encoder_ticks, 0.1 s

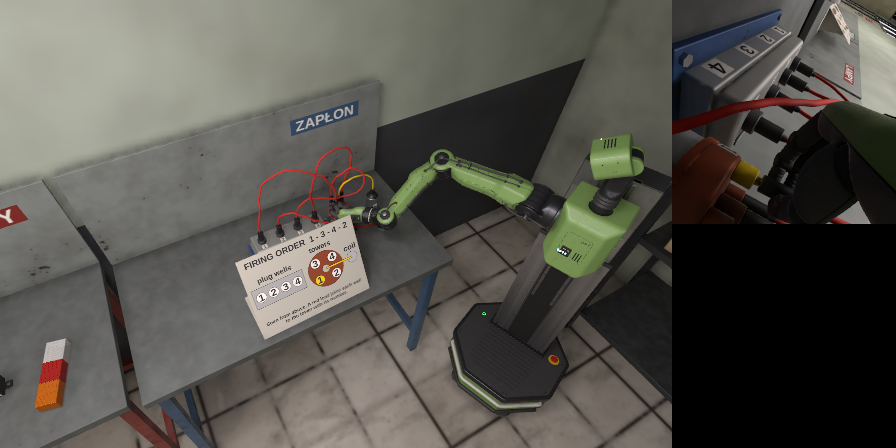R joints -26 90 86 -66 28, 389 -768 156, -32 -94 -15, 95 -31 -4, 9, tips 14 34 124, 24 58 125, 6 58 125, -10 43 56. Torso joints 634. Base. Camera 1238 22 1348, -49 -46 -75, -67 74 -1
1757,3075,3032,1299,2364,9,14,34,124,24,58,125,6,58,125,-10,43,56,634,0,0,2048

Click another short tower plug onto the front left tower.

1738,3080,3031,1306,2383,0,20,69,106,20,39,117,5,39,115,-10,43,56,637,0,0,2048
